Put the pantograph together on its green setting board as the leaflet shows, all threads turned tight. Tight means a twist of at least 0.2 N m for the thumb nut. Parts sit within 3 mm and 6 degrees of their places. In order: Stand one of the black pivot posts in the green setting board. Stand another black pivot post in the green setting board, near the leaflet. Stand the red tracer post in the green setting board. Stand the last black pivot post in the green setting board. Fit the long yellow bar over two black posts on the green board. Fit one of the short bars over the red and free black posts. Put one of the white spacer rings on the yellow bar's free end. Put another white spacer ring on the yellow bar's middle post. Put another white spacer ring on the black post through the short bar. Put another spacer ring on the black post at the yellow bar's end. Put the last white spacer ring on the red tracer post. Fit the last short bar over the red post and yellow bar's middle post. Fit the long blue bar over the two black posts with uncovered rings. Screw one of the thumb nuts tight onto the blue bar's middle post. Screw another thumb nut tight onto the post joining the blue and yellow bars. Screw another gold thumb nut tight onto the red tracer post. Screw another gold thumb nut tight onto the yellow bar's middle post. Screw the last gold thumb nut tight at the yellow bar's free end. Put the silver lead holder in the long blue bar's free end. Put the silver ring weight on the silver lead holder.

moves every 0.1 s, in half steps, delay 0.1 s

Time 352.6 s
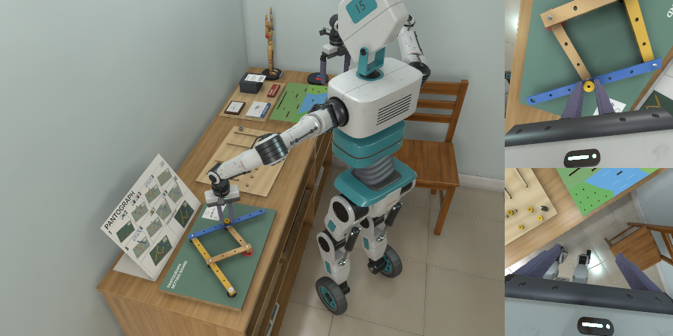C541 R576757693500600500585500553128e650702703 L447822535500600500401500489025e497707505

L500500500500618500500
L500500500500616500500e504510494
L500500500500616500500
L500500500500618500500
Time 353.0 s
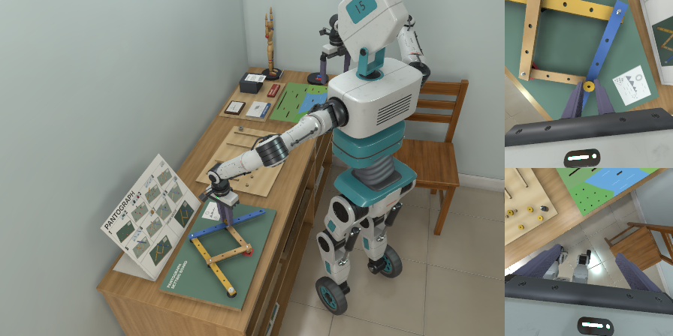C541 R576757693500600500585500553128e650702703 L447822535500600500430501571025e497709504

L500502500500618500500e505504496
L500500500500616500500
L500500500500616500500
L500502500500618500500e503504497
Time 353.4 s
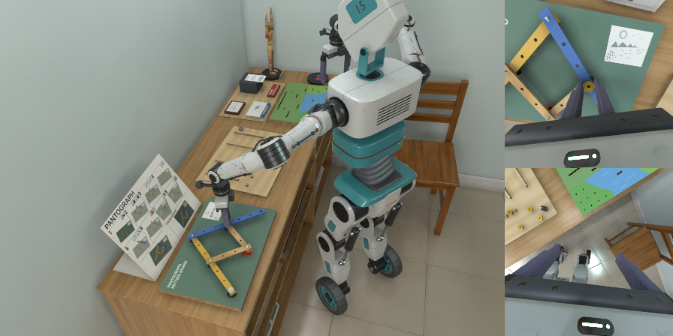C541 R577757693500600500585500553128e650702703 L447822535500600499512501599025e498710503

L500502500502618499500
L500502500502616499500e503506497
L500500500500616500500
L501502502500618500500e503506497
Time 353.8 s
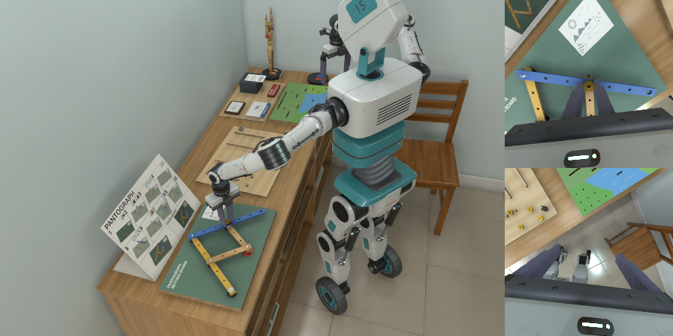C541 R577757693500600500585500553128e650702703 L447822535500600500585500553025e499711502

L501502502500618500500
L501502502500618500500e503508497
L501502502500618500500
L500502500501616497500
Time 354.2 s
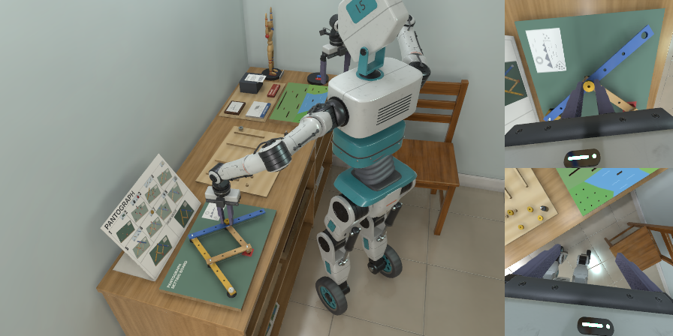C541 R577757693500600500585500553128e650702703 L447823535499600500594501466025e499712502

L500502500501612497510e501510497
L501502502500592500508
L501500502500558500500
L500500500500486500500
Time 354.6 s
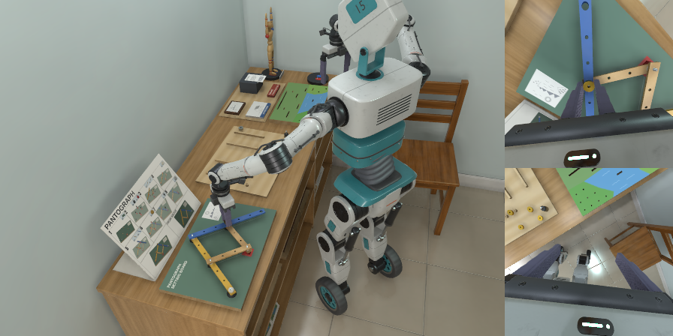C541 R577757693500600500585500553128e650702703 L447823535500600500535500406035e500713501

L499500498500418500500
L500500500500388500500e500498500
L498500501500382500500
L500500500500382500500
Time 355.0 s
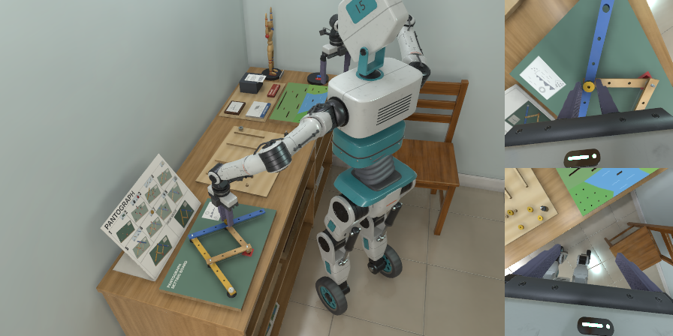C541 R577757693500600500585500553128e650702703 L447823535500600500575500434033e499712502

L500500500500382500500e500500500
L500500500500384500500
L500500500500384500500
L500500500500382500500e497496503
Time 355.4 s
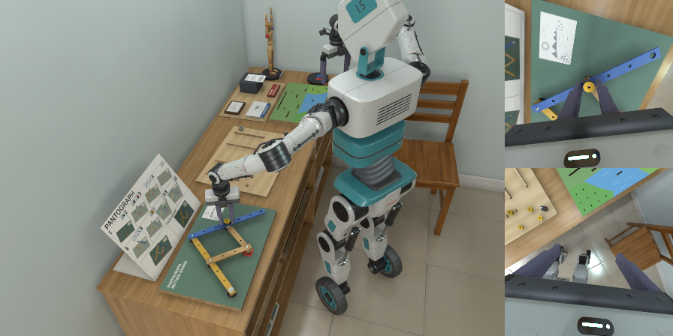C541 R577757693500600500585500553128e650702703 L447823535500600500598500518033e499711502

L500500500500382500500
L500500500500384500500
L500500500498384501500e500498500
L500500500498384501500
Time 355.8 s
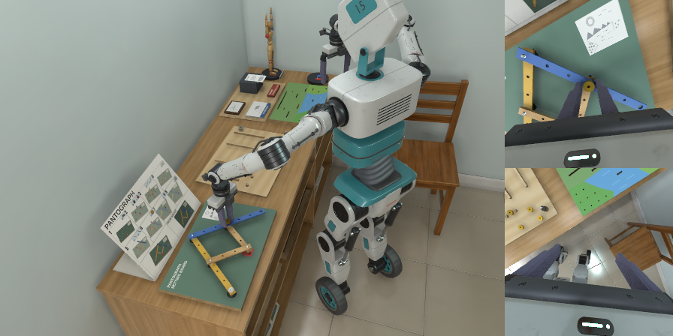C541 R577757693500600500585500553128e650702703 L447823535500600500548500588033e498710503

L500500500500382500500
L500500500500382500500
L500500500500384500500e497494503
L500500500500384500500
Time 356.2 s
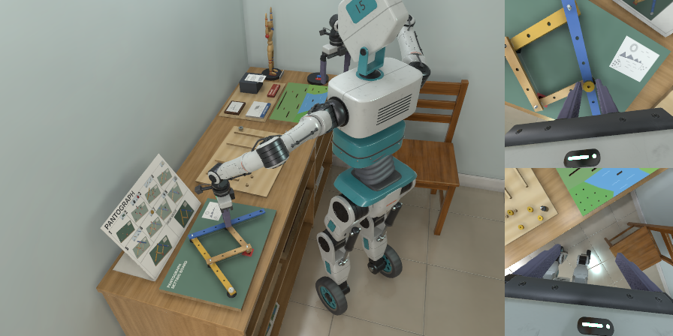C541 R577757693500600500585500553128e650702703 L447823535500600500461500592033e497709504

L500500500500382500500e500498500
L500500500500382500500
L500500500500384500500
L500500500498384501500e497496503
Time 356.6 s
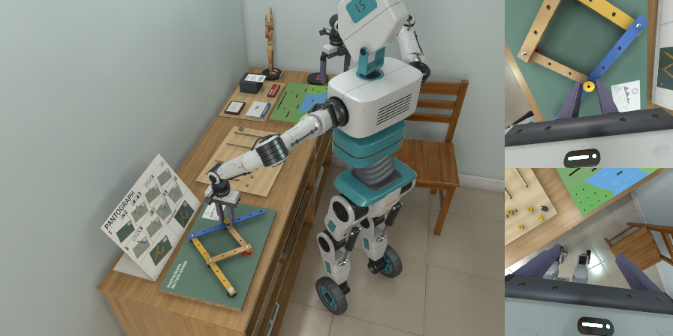C541 R577757693500600500585500553128e650702703 L447823535500600500401500515033e497707505

L501500502500388500486
L500500500500408500500
L499500498500434500500
L500500500500464500500
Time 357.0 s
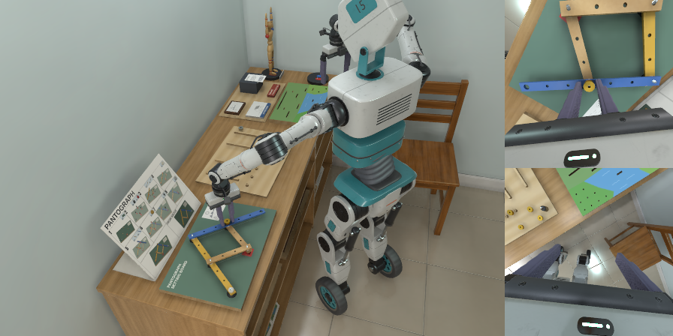C541 R577757693500600500585500553128e650702703 L447823535500600500415500448033e496706505

hold
hold
L500500500500502500494
hold
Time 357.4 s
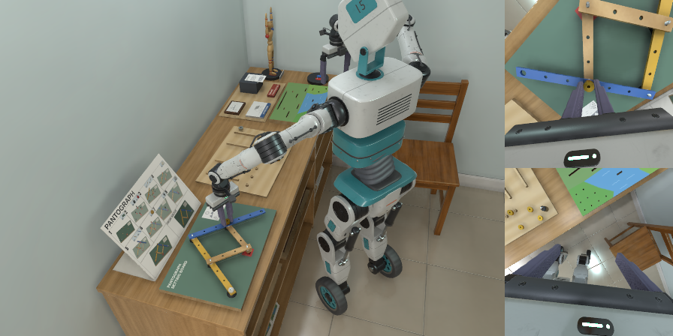C541 R577757693500600500585500553128e650702703 L447823535500600500424500435024e496706506

hold
L500500500500550500500e501508497
L500500500500600500500
L500500500500614500500e504510494
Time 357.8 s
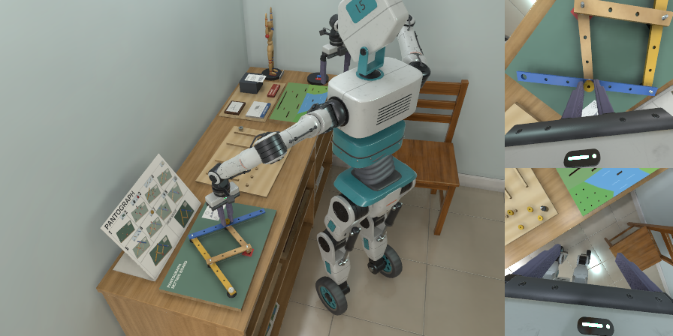C541 R577757693500600500585500553128e650702703 L447823535500600500414500448024e496707505

L500500500500616500500
L500500500500618500500
L500500500500616500500e503506497
L500500500500616500500
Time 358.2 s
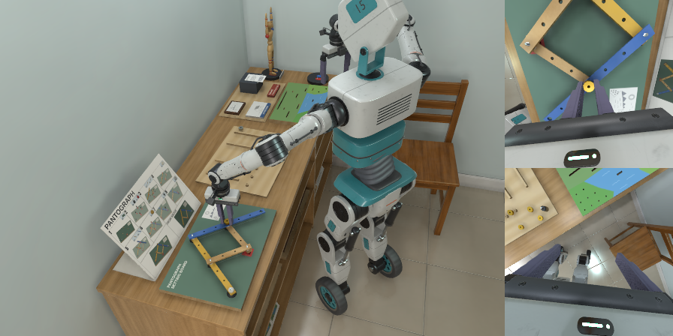C541 R576757693500600500585500553128e650702703 L447823535500600500406500534023e497708504

L500500500500618500500e506510493
L500500500500618500500
L498500501500616500500
L498500501501616502500e505504496
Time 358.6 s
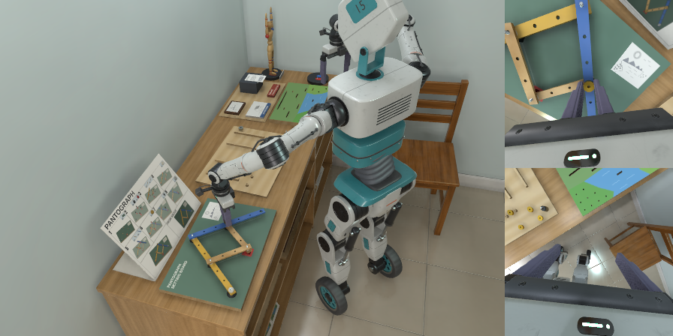C541 R577757693500600500585500553128e650702703 L447823535500600499468501595023e498710503

L498500501503618501500
L498500501502618499500
L499500503500616500500e503506497
L499500503501616502500
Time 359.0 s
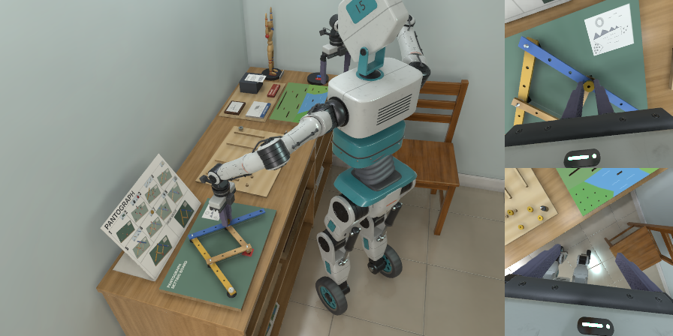C541 R577757693500600500585500553128e650702703 L447823535500600500554500584023e498710503

L499500503503618501500
L499500503502618499500e503506497
L499500503500616500500
L501500502500616500500e505504496
